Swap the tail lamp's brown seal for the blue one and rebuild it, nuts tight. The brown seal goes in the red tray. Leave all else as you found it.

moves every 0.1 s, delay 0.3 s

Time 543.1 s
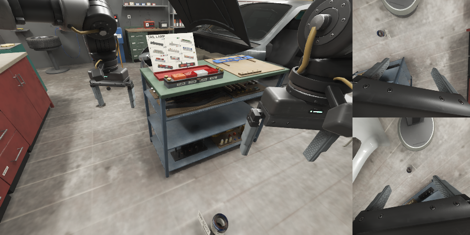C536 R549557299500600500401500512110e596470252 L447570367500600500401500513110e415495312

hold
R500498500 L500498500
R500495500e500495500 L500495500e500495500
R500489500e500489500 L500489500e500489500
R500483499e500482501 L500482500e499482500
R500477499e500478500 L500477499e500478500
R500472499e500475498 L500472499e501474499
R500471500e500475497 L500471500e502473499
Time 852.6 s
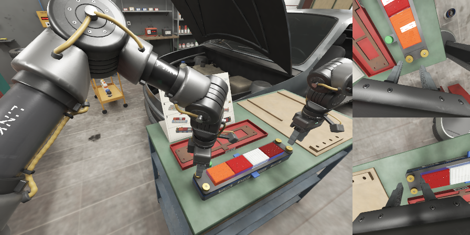C536 R624609360500600500408500462045e619532300 L520609328500600500480500402044e466509319

R497480476 L497480476
R498490489 L498490489
hold
L500500501
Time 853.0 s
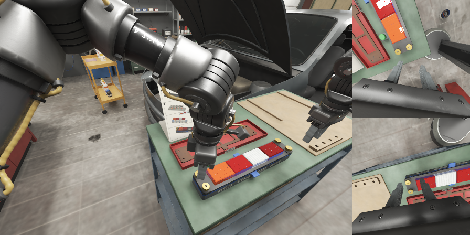C536 R623594348500600501408501462045e626517288 L519595316500600501479501402044e461497313

hold
R500500499
hold
hold
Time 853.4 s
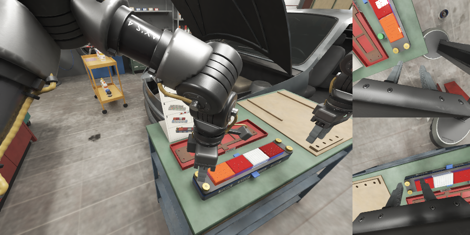C536 R623593345500600500408500462045e627514284 L518593314500600500480500402044e460495311

R500500499
hold
hold
hold
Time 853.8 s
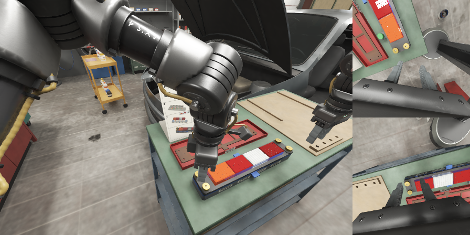C536 R623593345500600500408500462045e627514284 L518593314500600500480500402044e460495311

R499500500
hold
hold
hold
hold
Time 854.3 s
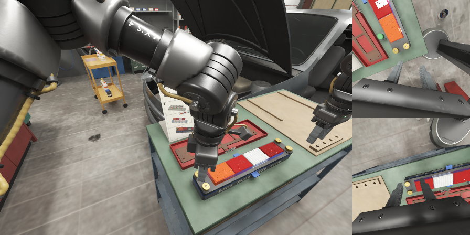C536 R623593345500600500408500462045e627514284 L518593314500600500480500402044e460495311

hold
hold
hold
hold
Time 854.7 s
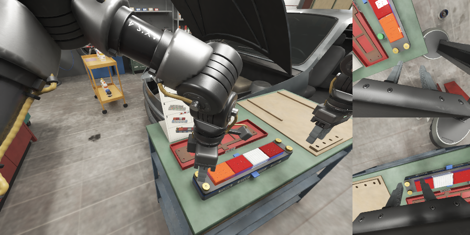C536 R623593345500600500408500462045e627514284 L518593314500600500480500402044e460495311

hold
hold
hold
hold
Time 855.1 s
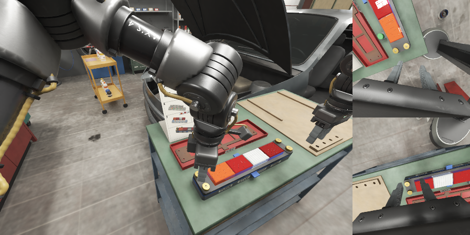C536 R623593345500600500408500462045e627514284 L518593314500600500480500402044e460495311

done
